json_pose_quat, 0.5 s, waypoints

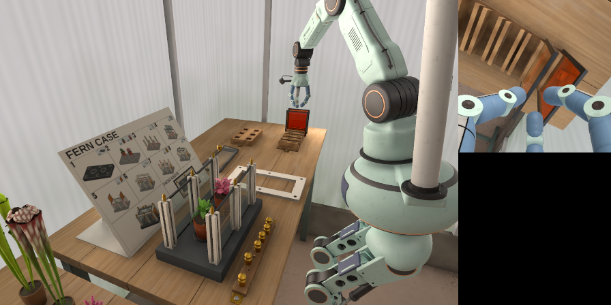R 301 -428 170, 0 1 -100, -1 -100 -1, 22, tips 0 -19 147, 16 10 147, -17 10 147. Base. Camera 99 879 504, 37 -83 -42, -92 -40 -2
{"arm": {"position": [0.301, -0.428, 0.170], "rotation": [0.006, -1.000, 0.004, 0.000], "gripper": 0.022, "thumb": [0.000, -0.019, 0.147], "index": [0.016, 0.010, 0.147], "middle": [-0.017, 0.010, 0.147]}, "base": [0.000, 0.000, 0.000]}

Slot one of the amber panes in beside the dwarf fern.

{"arm": {"position": [0.300, -0.428, 0.133], "rotation": [-0.003, -1.000, 0.007, 0.001]}}
